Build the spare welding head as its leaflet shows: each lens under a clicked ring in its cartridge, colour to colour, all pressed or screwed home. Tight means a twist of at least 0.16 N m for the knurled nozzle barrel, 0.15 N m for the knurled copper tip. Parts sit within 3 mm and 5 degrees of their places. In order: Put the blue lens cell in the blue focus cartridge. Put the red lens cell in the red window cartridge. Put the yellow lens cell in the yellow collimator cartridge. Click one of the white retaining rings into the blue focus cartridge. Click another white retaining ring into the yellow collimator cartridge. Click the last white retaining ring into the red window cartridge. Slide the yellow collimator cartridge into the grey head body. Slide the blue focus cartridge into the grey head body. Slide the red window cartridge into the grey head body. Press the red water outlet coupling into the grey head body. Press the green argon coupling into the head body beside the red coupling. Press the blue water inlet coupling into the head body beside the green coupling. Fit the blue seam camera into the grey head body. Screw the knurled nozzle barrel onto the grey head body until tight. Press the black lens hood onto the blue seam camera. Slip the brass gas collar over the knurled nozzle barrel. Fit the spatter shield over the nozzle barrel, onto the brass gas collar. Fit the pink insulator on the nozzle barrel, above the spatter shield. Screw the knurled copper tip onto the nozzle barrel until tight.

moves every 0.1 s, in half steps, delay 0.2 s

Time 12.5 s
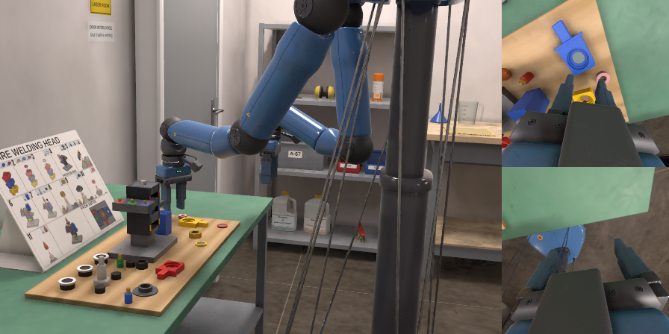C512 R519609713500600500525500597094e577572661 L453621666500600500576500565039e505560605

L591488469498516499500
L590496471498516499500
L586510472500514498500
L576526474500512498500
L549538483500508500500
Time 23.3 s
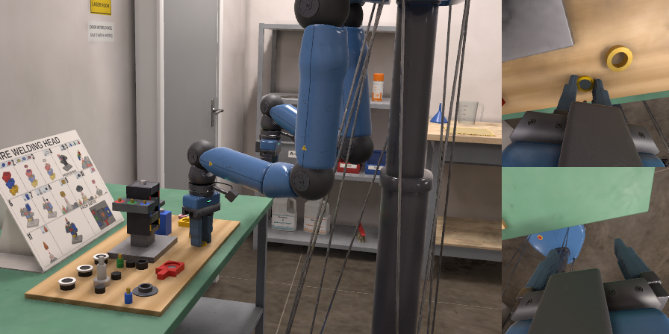C512 R519609712500600500525500597094e577572661 L472630617500600500560500580029e536574569

L495468514500504500500
L490458534500506500500
L481466565500512500500
L473480589500516498500
L470486602500518498500
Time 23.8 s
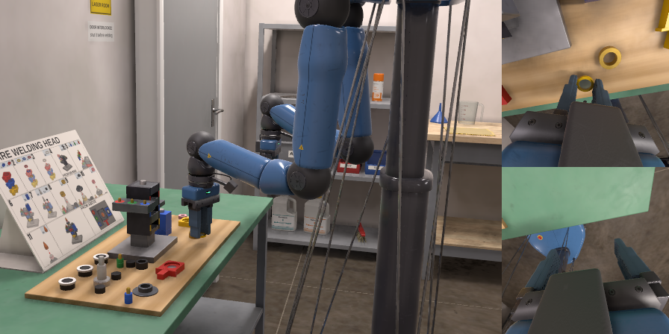C512 R519609712500600500525500597094e577572661 L470623622499600500563500578029e530573573

L471488604500518500500
L472488602500518500500
L473490596502518500500
L479502573502514501500
L489514546502508501500
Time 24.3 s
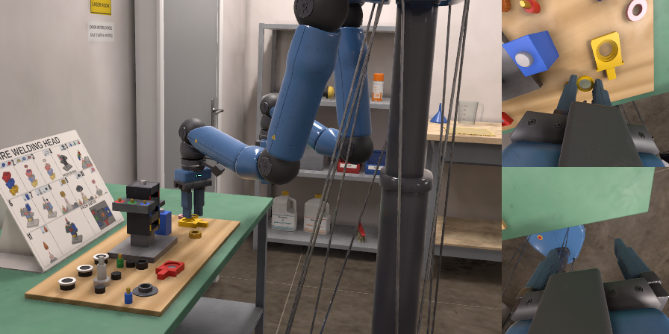C512 R519609713500600500525500597094e577572661 L462620650500600499575500566029e514568593

L495512520
L497502505
hold
L500500500500500500500
L502500500
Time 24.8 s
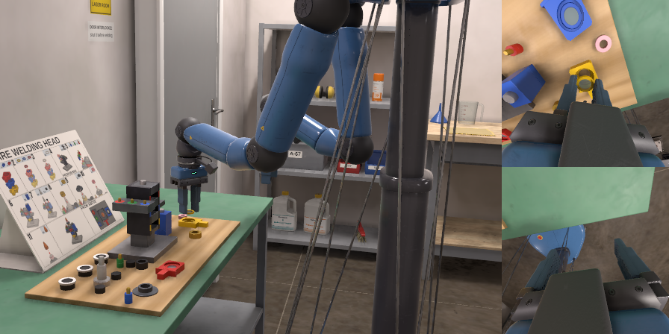C512 R519609713500600500525500597094e577572661 L460621659500600500579500562029e511565598

L500502500
R500500500 L500516498
L499530496
L500526498
L500514500
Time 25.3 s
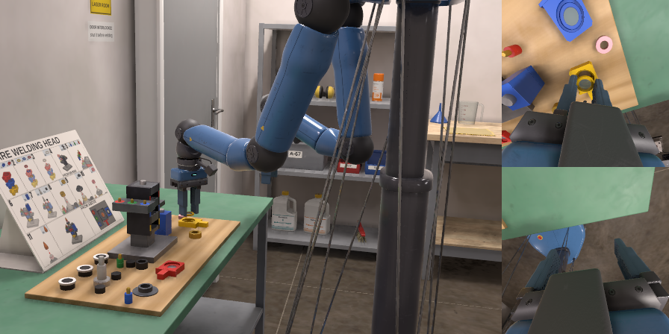C512 R519610713500600500525500597094e577572661 L460625659500600500579500562029e512565598

L500506500
L500504500500500500507
hold
L500500500
hold
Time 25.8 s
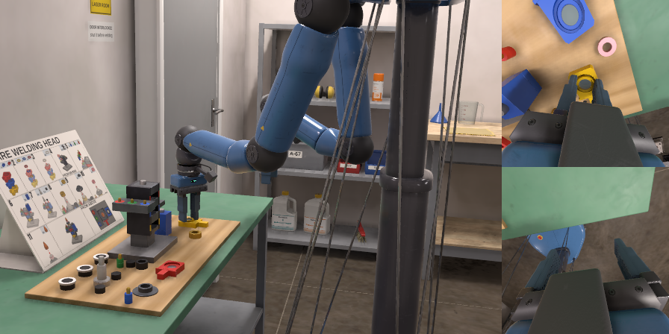C512 R519610713500600500525500597094e577572661 L460627659500600500579500562029e511565598

hold
hold
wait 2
L500494500
L500484500
L498464499500498500500
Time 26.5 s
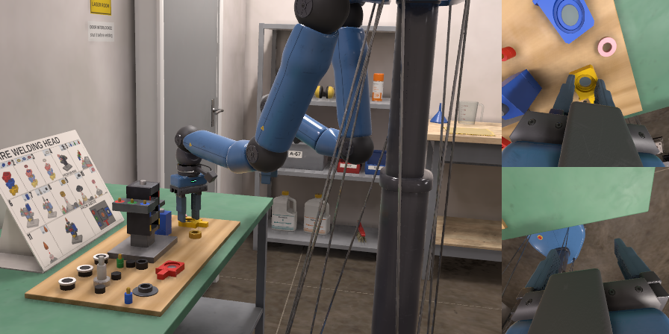C512 R519610712500600500525500597094e577572661 L460627659500600500579500562036e511565598

L493444496500494500509
L476430486500484500500
L456426474500470500500
L436446460500456500500
L420472452500444500500
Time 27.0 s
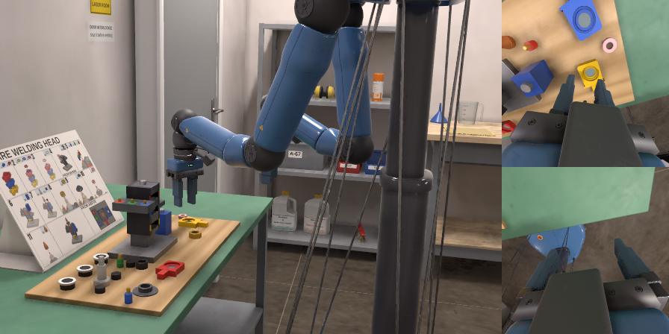C512 R519610713500600500525500597094e577572661 L455611656500600500570500571045e509564598

L412488448500440498500
L412496448500438498500
L412498448498438500500
L414498446499438502500
L419498440500438502500
